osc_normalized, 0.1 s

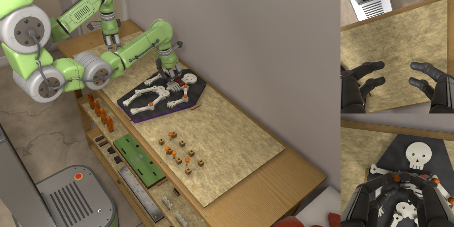R 606 -98 62, 24 7 -97, 16 -99 -3, 18, tips 19 -18 147, 18 16 146, -18 9 146, -18 -9 146. L 479 169 102, 0 0 -100, 29 96 0, 50, tips 19 33 132, 18 -33 132, -18 -33 132, -18 33 132. Base. Camera -20 -911 893, 42 55 -72, 80 -60 2

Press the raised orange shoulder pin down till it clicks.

[0.000, 0.000, 0.000, 0.000, 0.000, 0.000, 0.72, 0.000, 0.000, 0.000, 0.000, 0.000, 0.000, 0.000, 0.018, 0.000, 0.000, -0.018, 0.000, 0.000, 0.000, 0.000, 0.000, 0.000, 0.000, 0.21, 0.000, 0.000, 0.000, 0.000, 0.000, 0.000, 0.000, 0.000, 0.000, 0.000, 0.000, 0.000, 0.000, 0.000, 0.000]
